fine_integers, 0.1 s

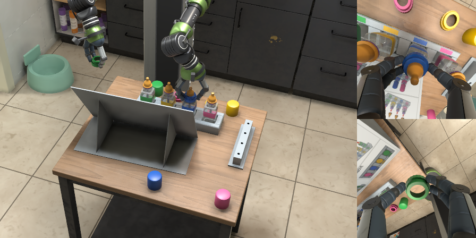R 503 -220 202, 0 0 -100, -71 -70 0, 39, tips 0 -28 145, 12 26 146, -12 31 146. L 567 147 124, 1 -1 -100, -3 100 -1, 42, tips 0 29 144, 12 -30 146, -12 -30 146. Base. Camera 1981 179 1299, -74 -4 -68, -9 99 4
50343,-21988,20151,29001,-12068,-42,3947,0,-2830,14454,1152,2598,14599,-1151,3055,14594,56715,14737,12414,-548,31346,-214,4157,0,2866,14444,1152,-3044,14637,-1151,-2959,14629,0,0,0

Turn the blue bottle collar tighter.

50374,-21966,20148,28998,-12067,-31,2448,0,-612,13750,1151,1295,14279,-1152,566,13741,56730,14811,12438,2591,31182,-78,2657,0,446,13619,1152,-944,14037,-1152,-960,14132,-1,-1,2
